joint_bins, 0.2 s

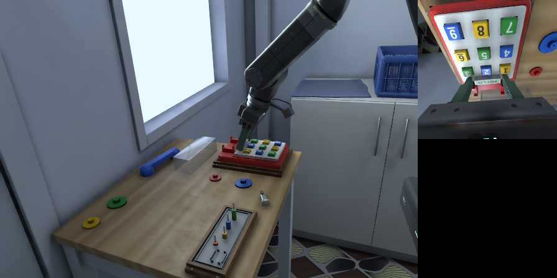R joints 11 41 93 5 26 -10, 586 -157 59, 36 -3 -93, 9 100 0, 62. Torso joints 377. Camera 372 647 430, 35 -85 -39, -94 -34 -8

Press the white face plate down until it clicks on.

128 127 128 128 130 128 143 128
